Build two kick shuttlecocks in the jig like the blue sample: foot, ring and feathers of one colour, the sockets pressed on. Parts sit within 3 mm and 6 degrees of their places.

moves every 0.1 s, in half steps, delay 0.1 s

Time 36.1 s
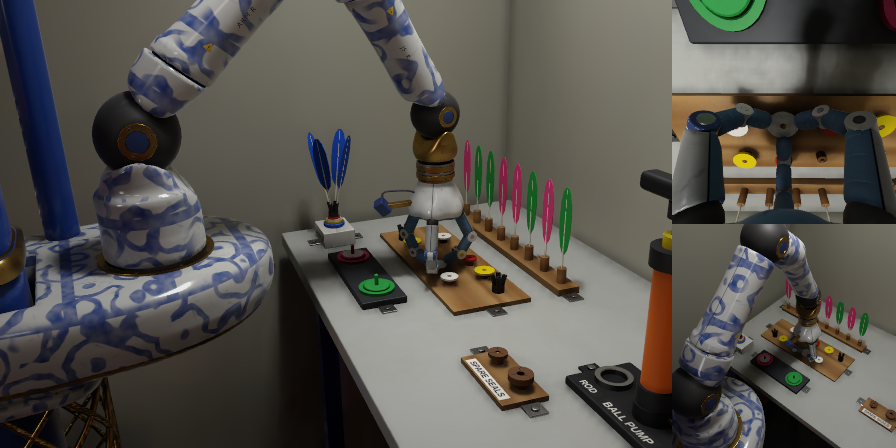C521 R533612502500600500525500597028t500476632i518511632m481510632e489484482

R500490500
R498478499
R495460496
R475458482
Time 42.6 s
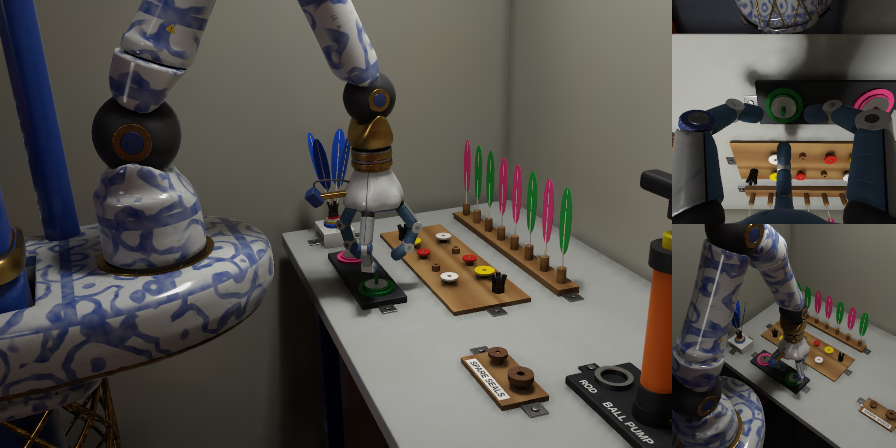C521 R508601485500600500525500597057t500463638i532518638m469518638e470468472

Ri534520505m466519505
Rt500476499m479512499
Ri510506498m490506498
hold
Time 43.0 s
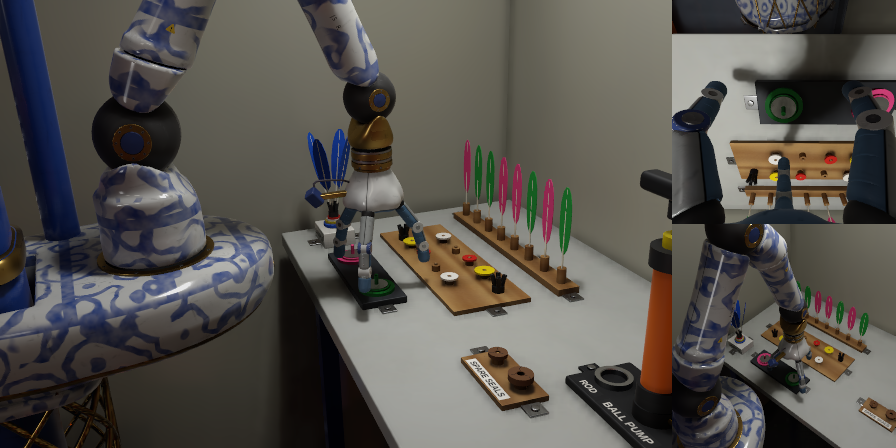C521 R508601485500600500525500597142t500421648i569540647m431540647e470468472

hold
hold
R502500505t500509500i495497500m505497500
R505500510t500512500i490494500m510494500
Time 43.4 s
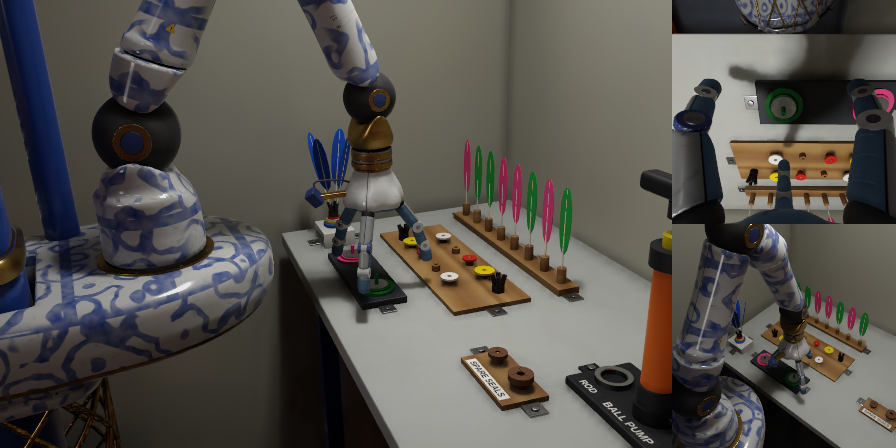C521 R508601485500600500525500597142t500418647i571541647m429541647e470468472

R508500518t500511500i490494500m510494500
R512498526t500508499i491495499m509495499
R514498535t500506500i491495500m509495500
R518500543t500505500i491495500m510494500
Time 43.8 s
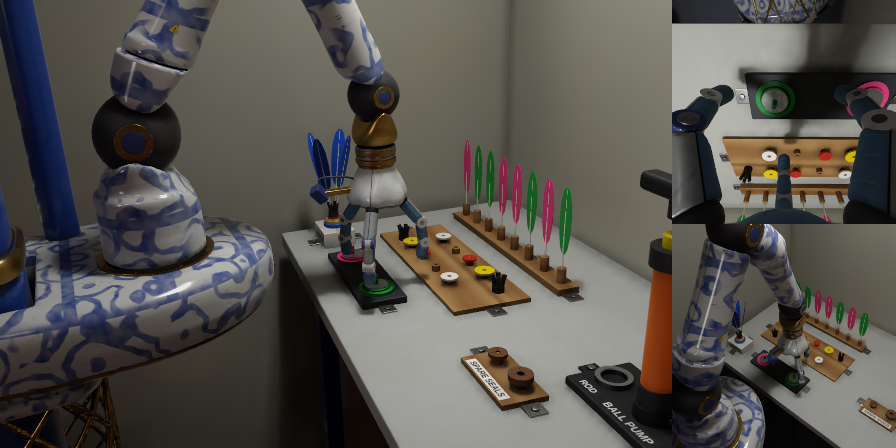C521 R510601490500600500525500597120t500432647i559534647m441534647e471469473

R523500552t500505500i490494500m511494500
R526500557t500506500i490494500m510494500
R525500559t500507500i490494500m510494500
R526498557t500508500i490494500m510494500
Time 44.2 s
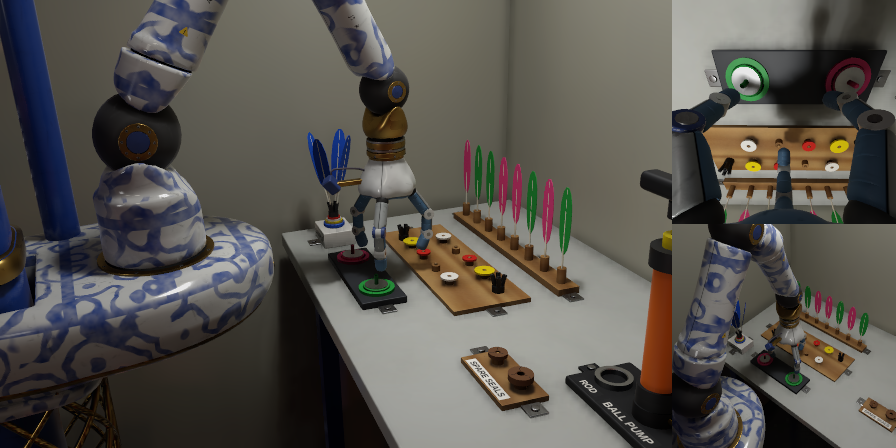C521 R515601501500600499525501597097t500439647i548527647m453527647e474471478

R526498557t500508500i490494500m510494500
R525500559t500509500i490494500m510494500
R525500559t500509500i489494500m511494500
R526498557t500508500i489494500m511494500
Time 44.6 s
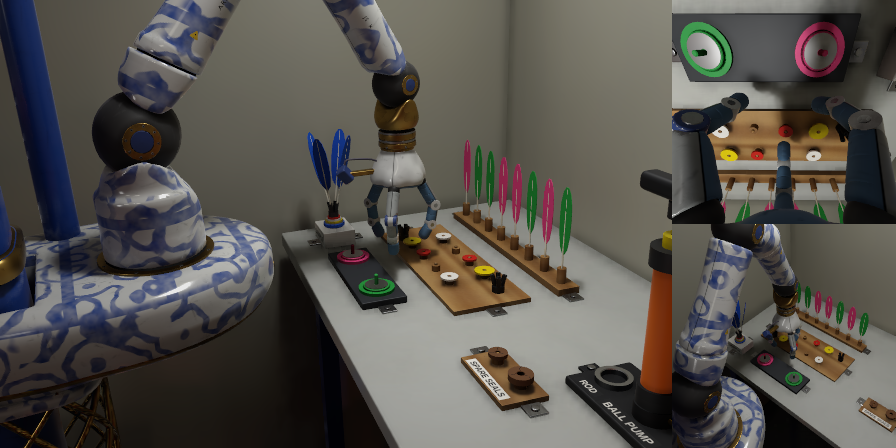C521 R520601513500600499525501597073t500449647i536521647m465520647e477475484

R524498554t500511500i489494500m511494500
R520500548t500512500i495497500m505497500
R516500538t500512500i495497500m504497500
R514498531t500513500m502499500
